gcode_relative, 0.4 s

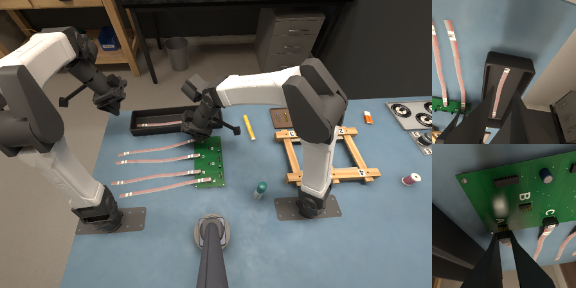R 320 28 31, -1 49 -87, -100 -2 0, 17. L 397 306 119, 6 -36 -93, 100 7 4, 27. Camera -91 -5 632, 54 -4 -84, -7 -100 0

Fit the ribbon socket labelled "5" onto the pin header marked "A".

T1 G91 G1 X0.7 Y-0.3 Z-1.6 A-0.3 B-0.1 C-0.1 S6.6
